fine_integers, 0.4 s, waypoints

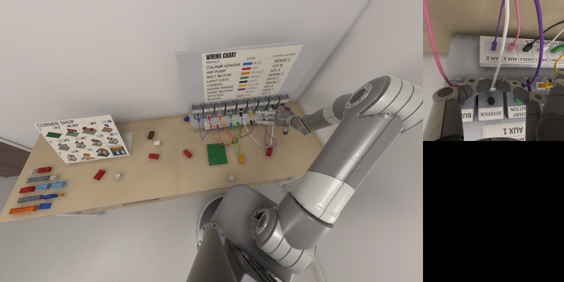R 719 182 178, 51 60 -62, -73 68 7, 7, tips 0 -17 158, 30 125 157, 0 14 160, -30 124 158. Base. Head 33 62. Camera -6 192 923, 39 26 -88, 54 -84 0
71865,18246,17811,-8762,21115,5157,691,0,-1662,15807,3034,12499,15674,0,1359,15999,-3034,12418,15752,0,0,0,5751,10807

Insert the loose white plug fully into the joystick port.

73043,19357,17874,-8765,21115,5149,691,0,-1646,15821,3034,12497,15704,0,1374,16072,-3034,12499,15703,-8,0,-6,5749,10807
